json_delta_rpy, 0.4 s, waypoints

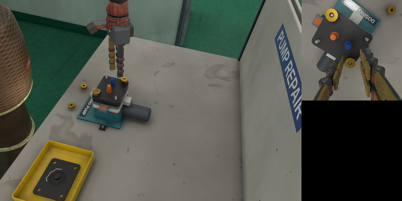R 554 -156 192, 0 1 -100, -26 96 0, 34. Camera 525 -852 737, 16 69 -71, 99 -13 10

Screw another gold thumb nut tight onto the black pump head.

{"arm": {"position": {"x": -128.3, "y": -2.6, "z": -11.8}, "rotation": {"roll": 0.0, "pitch": 0.2, "yaw": 19.2}, "grip": 0.31}}
